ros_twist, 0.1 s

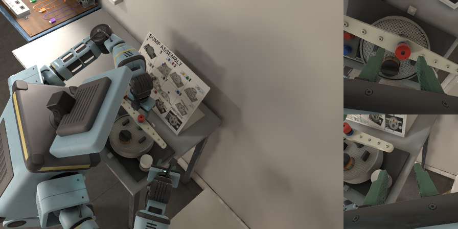R 456 -218 1046, 43 64 -63, 83 -55 1, 43. L 442 48 1037, 4 2 -100, 52 -85 0, 53. Base. Camera 143 -669 2271, 29 45 -84, 92 -37 12

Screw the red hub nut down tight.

right_twist: {linear: {x: 0.003, y: -0.220, z: 0.006}, angular: {x: -0.03, y: 0.02, z: -0.08}}
right_gripper: {position: 0.043}
left_twist: {linear: {x: 0.003, y: -0.009, z: -0.003}, angular: {x: -0.02, y: 0.00, z: 0.07}}
left_gripper: {position: 0.053}
cmd_vel: {linear: {x: 0.000, y: 0.000}, angular: {z: 0.00}}
